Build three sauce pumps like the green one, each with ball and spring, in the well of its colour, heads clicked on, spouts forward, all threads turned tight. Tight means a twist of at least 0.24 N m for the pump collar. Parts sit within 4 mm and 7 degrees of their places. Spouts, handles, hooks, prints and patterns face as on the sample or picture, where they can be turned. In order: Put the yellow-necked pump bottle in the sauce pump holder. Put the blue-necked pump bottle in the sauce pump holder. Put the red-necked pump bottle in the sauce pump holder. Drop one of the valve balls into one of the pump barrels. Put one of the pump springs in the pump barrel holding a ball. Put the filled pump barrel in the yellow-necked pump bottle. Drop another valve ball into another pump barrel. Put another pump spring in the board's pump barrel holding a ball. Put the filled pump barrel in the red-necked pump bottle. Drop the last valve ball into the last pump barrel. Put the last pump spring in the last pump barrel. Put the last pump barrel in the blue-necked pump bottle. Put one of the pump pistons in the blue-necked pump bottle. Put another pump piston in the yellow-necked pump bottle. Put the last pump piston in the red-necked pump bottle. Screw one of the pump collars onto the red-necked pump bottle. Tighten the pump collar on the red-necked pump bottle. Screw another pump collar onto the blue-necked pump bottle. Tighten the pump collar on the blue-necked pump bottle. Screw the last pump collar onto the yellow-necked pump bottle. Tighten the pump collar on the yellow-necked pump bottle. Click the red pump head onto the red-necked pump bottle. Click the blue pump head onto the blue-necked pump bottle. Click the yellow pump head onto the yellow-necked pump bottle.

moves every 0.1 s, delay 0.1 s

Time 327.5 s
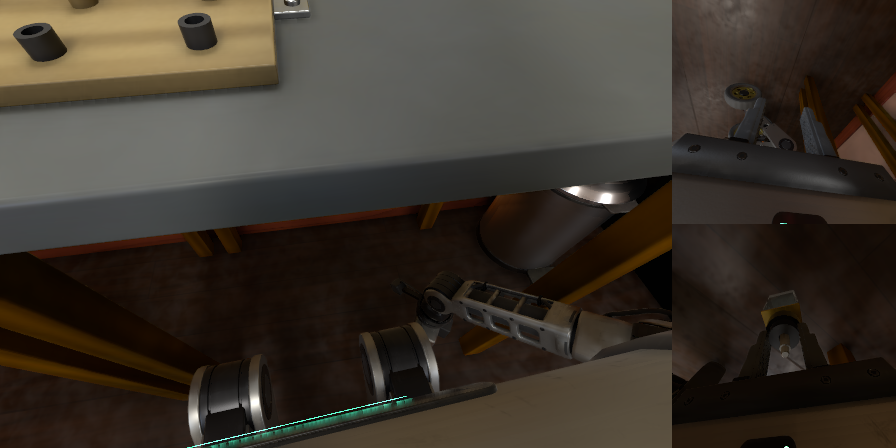C556 R548688295494599487546514588035e593589264 L370572218517598503480500598045e407522160 E489556

hold
hold
R500499501
R500499503 B498500500
R499499505 B495500500
R498499508 B492500500
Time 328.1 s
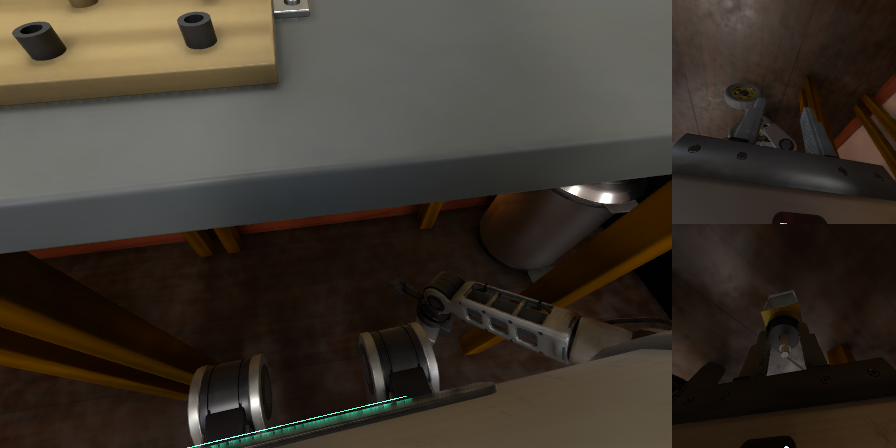C556 R548688296494599487546514588035e591590262 L370572218517598503480500598045e407522160 E489556

R498500510 B490500500
R498500512 B488500500
R497499513 B486500500
R497499513 B485500500
R497499513 B486500500
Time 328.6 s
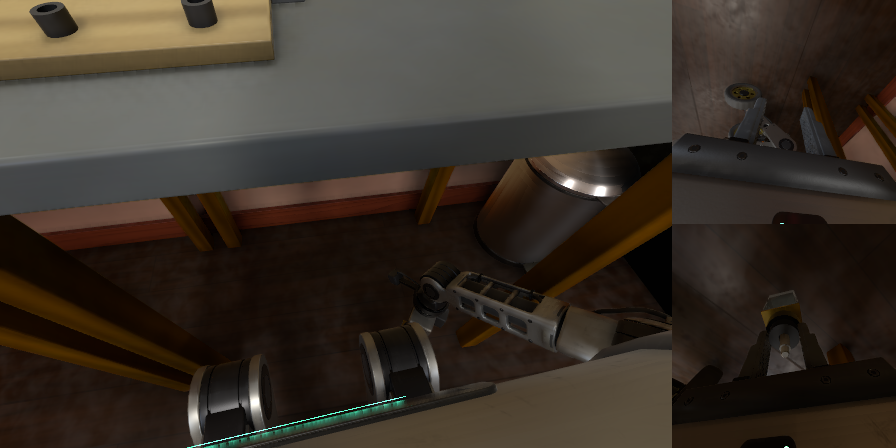C556 R546688302494599487546514588035e588591265 L370572218517598503480500598045e407522160 E489556

R498499512 B487500500
R498499510 B489500501
R499499508 B492500501
R499500506 B495500500
hold
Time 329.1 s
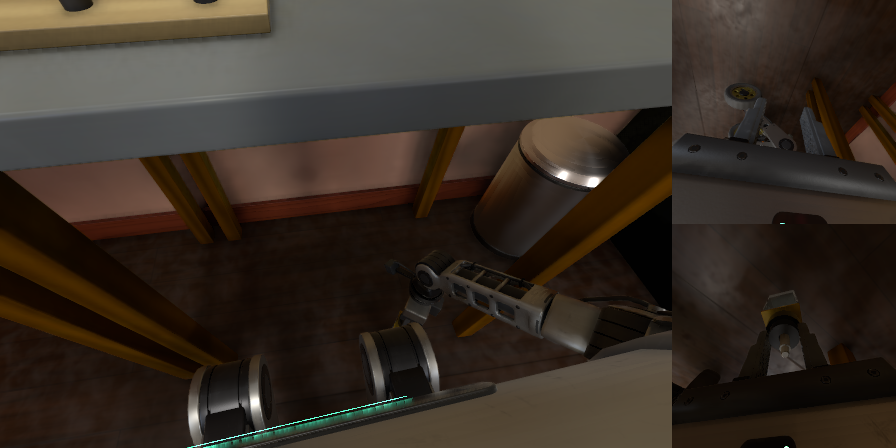C556 R545688307494599487546514588035e585591269 L370572218517598503480500598045e407522160 E489556

hold
hold
hold
R507499495502502499500
R515498489504504498500
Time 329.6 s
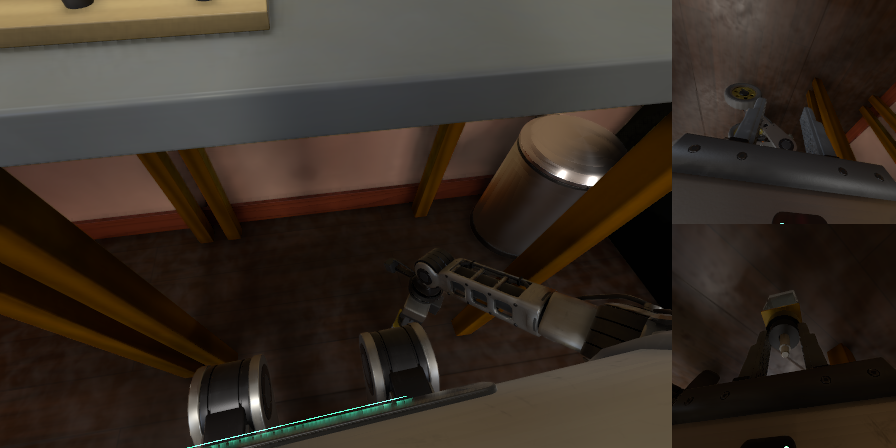C556 R545688308494599488547513587035e585591269 L370572218517598503480500598045e407522160 E489556

R520498485504505498500
R520497485504506498500
R521498484504507498500
R521499483504507498500
R521500483503507498500
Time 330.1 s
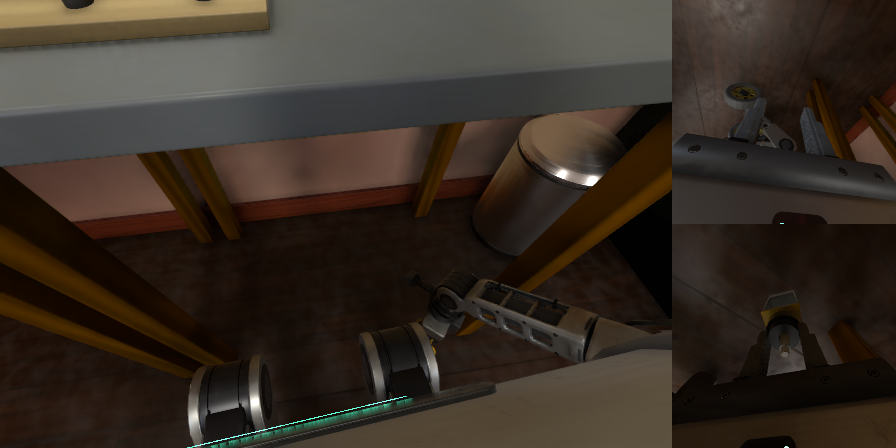C556 R557687299498600497557504582035e597587259 L370572218517598503480500598045e407522160 E489556

R520500483502507498500
R520500483501506499500
R521500483501504499500
R520500483501503499500
R520500483
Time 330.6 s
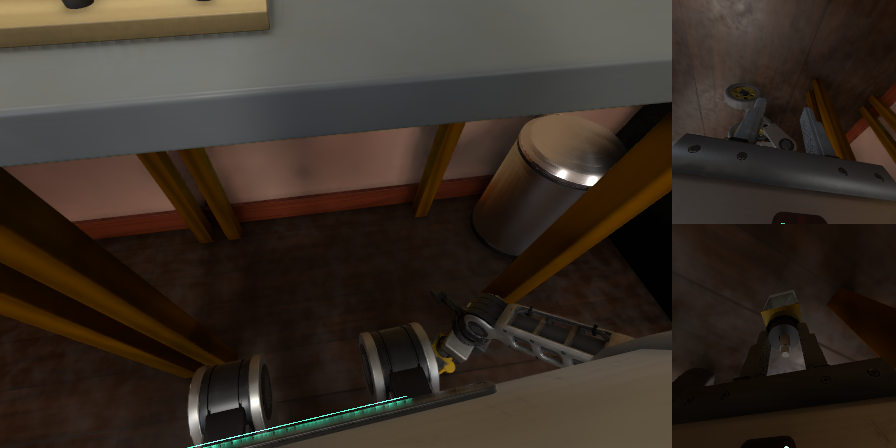C556 R567687290500600500565500576035e603584253 L370572218517598503480500598045e407522160 E489556

R520499483499501500500
R520499482
R520500482
R520500482500499500500
R520499482500498500500
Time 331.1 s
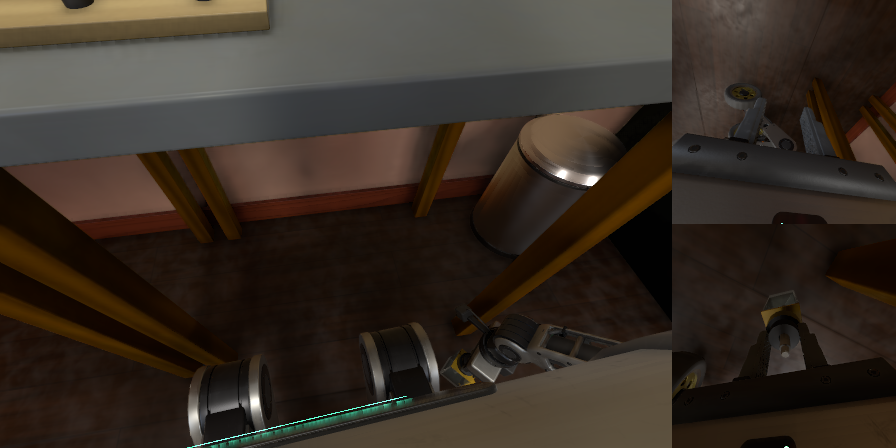C556 R577687281500600500566500575035e609578248 L370572218517598503480500598045e407522160 E489556

R519499483500497500500
R514500487500497500500
R510500490500498499500
hold
R501499499500499500500
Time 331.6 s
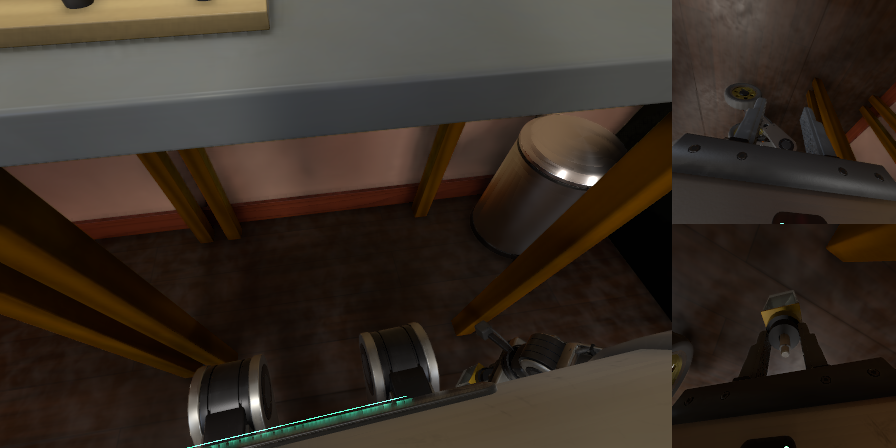C556 R585687274500600500562500578035e614573245 L370572218517598503480500598045e407522160 E489556

hold
hold
R500489500500501500500
R500478500500503500500
R504476496500507500500
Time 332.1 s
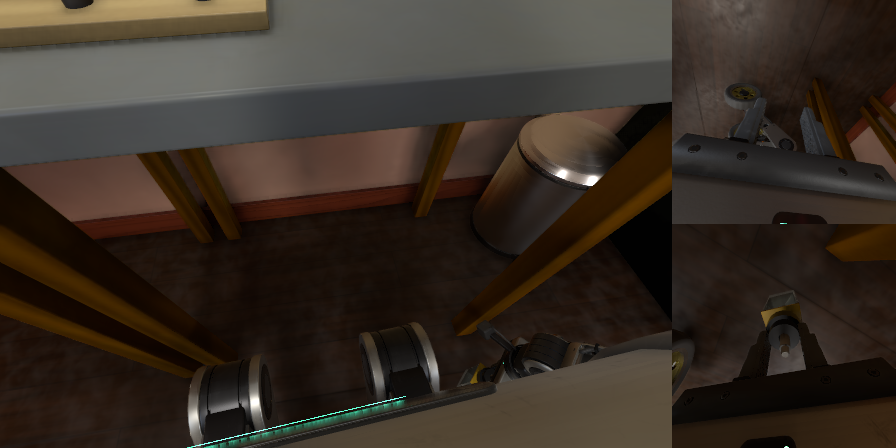C556 R585684274500600500563500578035e615571245 L370572218517598503480500598045e407522160 E489556

R508480491500511500500
R513487486500514500500
R515494484500514500500
R513498486500510500500
R508499491500506500500
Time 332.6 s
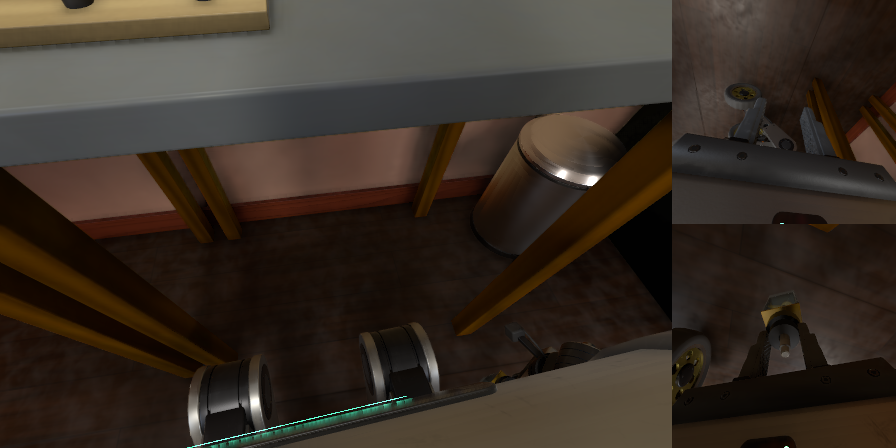C556 R591677267500600500579500562035e621561242 L370572218517598503480500598045e407522160 E489556

R504499496500503500500
hold
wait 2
R500499500 L500499500
R500496500e500496501 L500497500e500497500
R500492500e500492501 L500493500e500492500
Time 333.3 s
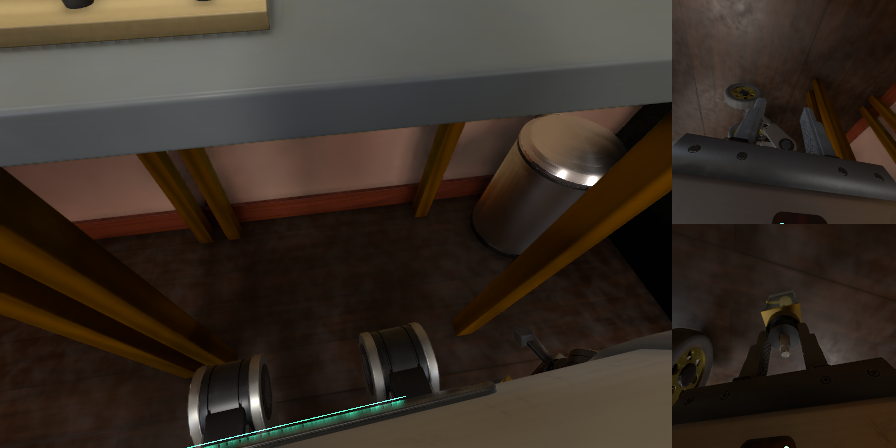C556 R592677266500600500580500560035e621560242 L370572218517598503480500598045e407521160 E489556

R500488500e500489500 L500489500e500488500
R500485500e500485500 L500485500e500485500
R500481500e500481500 L500482500e500481500
R500478500e500478500 L500479500e500479500
R500475500e501476500 L500476500e500477500
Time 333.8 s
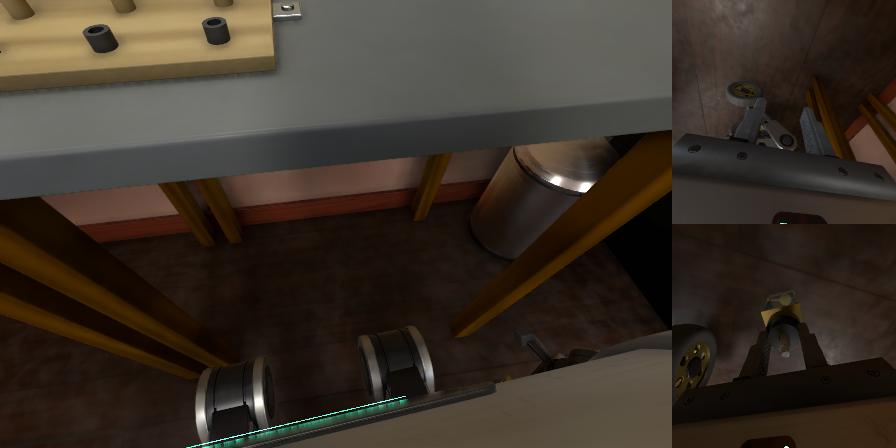C556 R592677266500600500580500560035e622560242 L370572218517598503480500598045e407521161 E489556

R500472500e503473501 L500472500e500477500
R500475500e502476501 L500475500e500478500
R500479500e500479501 L500480500e500480500
R500480500e499480500 L500481500e500479500
R500477500e500478500 L500478500e500478500
